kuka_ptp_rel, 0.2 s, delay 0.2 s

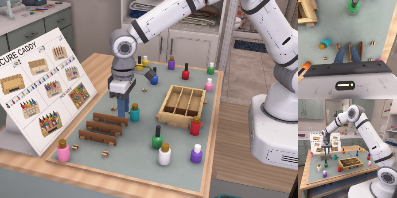R joints -27 37 86 0 57 28, 593 276 101, -1 0 -100, 1 100 0, 24. Torso joints 522. Base. Camera 336 1026 601, 20 -84 -50, -97 -25 4

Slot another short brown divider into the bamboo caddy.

PTP_REL {A1 -0.57, A2 4.98, A3 -7.64, A4 0.00, A5 2.62, A6 0.58}
